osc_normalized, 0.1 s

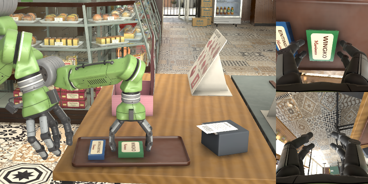R 509 -239 161, 35 0 -94, 0 100 1, 48, tips 18 -31 147, 18 32 146, -18 32 146, -18 -31 147. L 582 136 25, 0 0 -100, 95 31 0, 95, tips 19 55 147, 18 -55 147, -18 -55 147, -18 55 147. Base. Camera 964 -1129 571, -26 93 -27, 96 27 0

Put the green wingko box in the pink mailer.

[0.000, 0.000, 0.000, 0.000, 0.000, 0.000, 0.25, 0.000, 0.000, 0.000, 0.000, 0.000, 0.000, 0.000, 0.000, 0.000, 0.000, 0.000, 0.000, 0.000, 0.000, -0.004, 0.000, 0.000, 0.000, -0.50, 0.000, 0.000, 0.000, 0.000, 0.000, 0.000, 0.000, 0.000, 0.000, 0.000, 0.000, 0.000, 0.000, 0.000, 0.000]
